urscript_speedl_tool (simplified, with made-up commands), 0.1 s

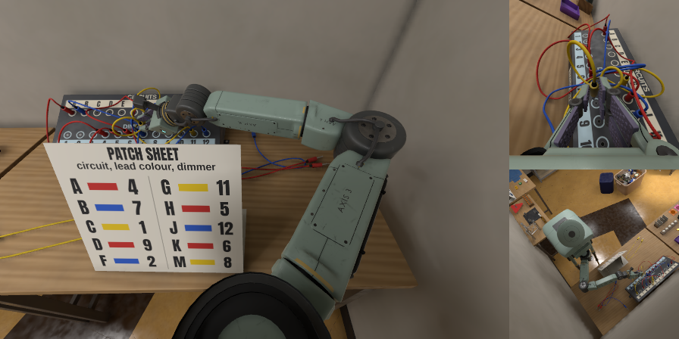R -329 339 504, -80 46 39, 13 -50 86, 15. Base. Head -2 47. Camera 1312, 0 73 68, 100 0 0

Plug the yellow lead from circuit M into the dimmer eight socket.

speedl(in_tool([-0.047, 0.010, 0.036, 0.00, 0.00, 0.00]), a=5)
rq_move(255)
set_base([0.000, 0.000, 0.00])
set_head([0.00, 0.00])
